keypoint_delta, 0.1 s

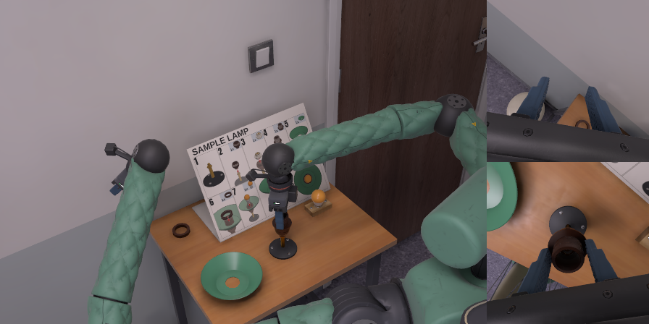R 30 1094 1147, 1 100 0, 21 0 98, 47. L -394 934 1147, -56 71 43, 52 -10 85, 51. Camera 1220, -4 61 79, 100 7 0

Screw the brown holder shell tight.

R501501499532499502467499501 L500500500
